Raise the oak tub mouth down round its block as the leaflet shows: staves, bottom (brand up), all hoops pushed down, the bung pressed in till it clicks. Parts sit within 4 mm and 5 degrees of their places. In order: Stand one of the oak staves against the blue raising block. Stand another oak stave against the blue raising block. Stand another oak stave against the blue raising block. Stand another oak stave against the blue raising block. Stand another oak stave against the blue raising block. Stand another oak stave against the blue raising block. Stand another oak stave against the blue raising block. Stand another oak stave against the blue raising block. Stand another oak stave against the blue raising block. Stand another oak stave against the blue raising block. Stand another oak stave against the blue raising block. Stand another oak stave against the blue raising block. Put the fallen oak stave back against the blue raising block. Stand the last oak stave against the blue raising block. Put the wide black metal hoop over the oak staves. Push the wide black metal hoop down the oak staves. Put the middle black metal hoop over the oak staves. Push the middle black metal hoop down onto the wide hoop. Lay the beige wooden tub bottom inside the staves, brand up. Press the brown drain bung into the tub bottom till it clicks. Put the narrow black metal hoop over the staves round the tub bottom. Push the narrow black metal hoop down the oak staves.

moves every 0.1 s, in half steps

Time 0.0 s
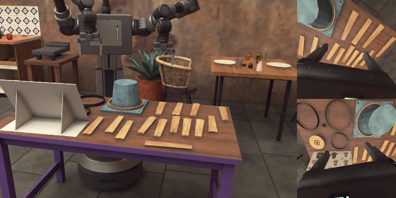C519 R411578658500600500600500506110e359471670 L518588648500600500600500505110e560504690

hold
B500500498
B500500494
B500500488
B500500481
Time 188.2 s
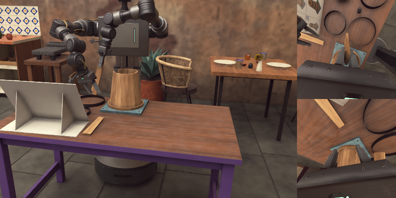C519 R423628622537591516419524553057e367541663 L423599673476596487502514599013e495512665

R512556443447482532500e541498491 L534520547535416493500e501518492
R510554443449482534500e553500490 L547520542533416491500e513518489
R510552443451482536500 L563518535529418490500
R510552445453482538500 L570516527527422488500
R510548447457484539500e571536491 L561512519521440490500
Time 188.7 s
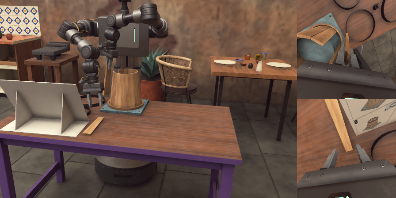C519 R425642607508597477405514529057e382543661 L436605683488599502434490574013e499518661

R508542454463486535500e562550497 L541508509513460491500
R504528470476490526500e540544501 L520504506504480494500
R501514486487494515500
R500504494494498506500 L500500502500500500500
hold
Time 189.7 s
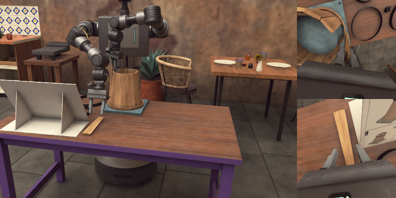C519 R427649599492591459402500519057e392552660 L442606684491599506421489560013e503519660

R502530500 L515512489
R504546500500500502500 L521520484
R504554500 L523520484502500502500
R502550500 L519520487
R500534500498500500500 L511522493
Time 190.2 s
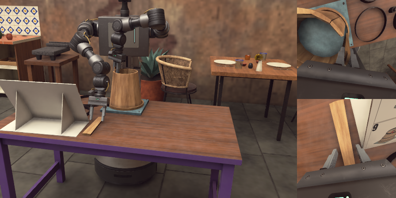C519 R427660599491591459402499519057e395561661 L447610681490599507421488560013e509523658

R502518500 L502524496
L500520500
L500512500
L502506500
R500500500500500500460 L502502500500500500513
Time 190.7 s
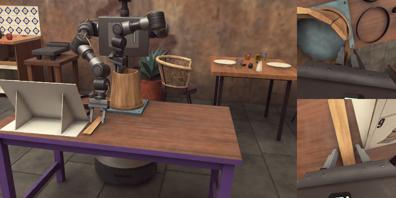C519 R427662599491590458402500519057e396563662 L447615680490599507421488560013e509527657

R498500500500500500460
R498500502500500500460
R500500500500500500460
R502498500500500500490
R502498500500500500490
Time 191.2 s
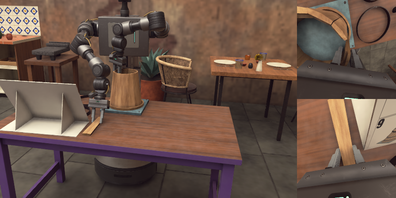C519 R427662599491590458402500519037e396563662 L447615680491599507421488560026e509527657

R500496500500500500490 L500496500
R500482500 L500474500
R500464502 L502444498
R508440507502502496500 L504404496
R515426515507506492500 L504378494500496500500e528408528
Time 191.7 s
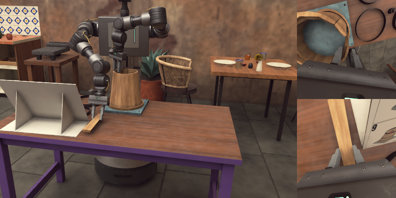C519 R427657600492591459402500519037e394558661 L448607680490599507421488560026e511519659

R530424530515512483500 L501384488498488502500e530416528
R546428548524518474500 L494410475498476506500e524428530
R550426558533522466500 L485448457495458508500e518448523
R545426564539526465500 L480478442493444512500e511478511
R531422567543528465500 L475490436493436515500
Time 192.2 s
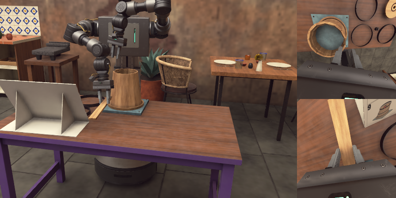C519 R438635612509598480409516538037e386546660 L445584671484599499408485536026e517503665

R519422566545528467500 L475494434495434518510
R503418562546530469500 L473494434496432522500
R489418559548528472500 L473492434496434524500
R471416558550528474500e439470513 L475490434498434526500
R458416555552526478500e439462515 L475492436500436526500
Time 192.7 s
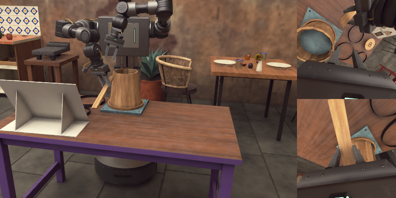C519 R438615628534593514428516567037e372539662 L439582654470594483408467478036e520507663

R450424548550522482500e444456518 L476492442502444526500
R449434540543518485500e450462518 L480492450502452524500
R462456527529512490500 L489494467501468516500
R477476514516506495500 L493496483499484510500
R491490507508502499500 L496498494500494504500
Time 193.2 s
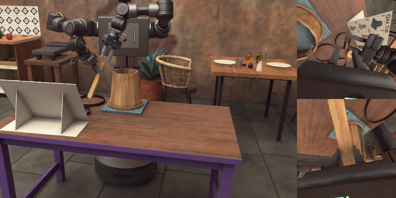C519 R427600637547581535439501579037e361532666 L434580643463588472429453447036e521512661

R498496502
hold
hold
hold
hold
L500504500
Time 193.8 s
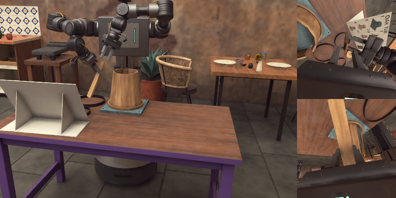C519 R427600637548580536439500579037e361532666 L434580642463588471430453447036e520512661

L496512498
L489528491
L483544487
L479552484
L481550486498500498500
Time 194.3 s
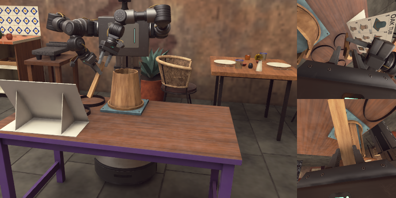C519 R427600637548580536439500579037e361532666 L430590640463588472430453446036e517518659

L487534491e480514496
L492518495
hold
L500502500500500502464
L502500500
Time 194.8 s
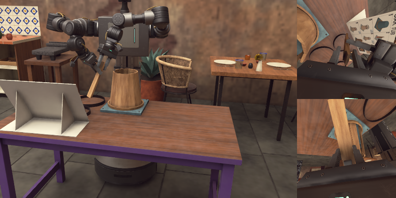C519 R427600637548580536439500579037e361532666 L429594639463588471430453447033e514520659

L502500500500500500500
hold
hold
hold
R502500500500500500517
hold
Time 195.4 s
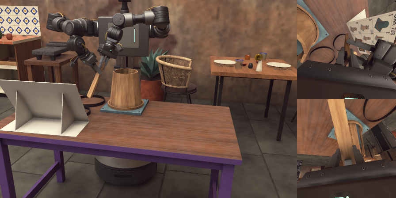C519 R427600637548580536439500579037e361532666 L429594639463588471429453447013e514520658

hold
hold
R498498500
R494490498
R486480495498500502500e498474506
